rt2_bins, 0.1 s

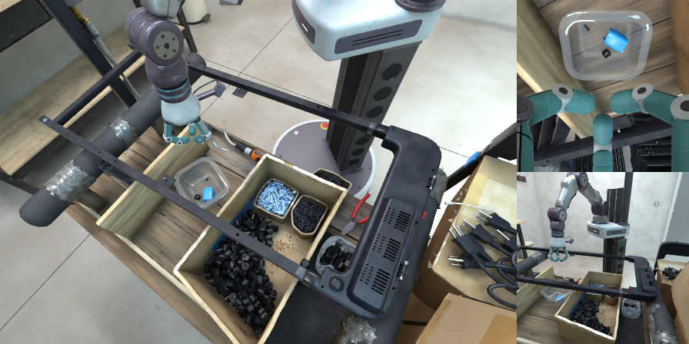R 448 241 223, 10 6 -99, 12 99 8, 13, tips 0 -14 111, 12 7 111, -11 6 111. Camera 318 612 659, 0 -50 -87, -97 19 -11

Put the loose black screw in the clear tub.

0 128 128 128 128 128 128 227 128 128 128 128 128 128 128 128 128
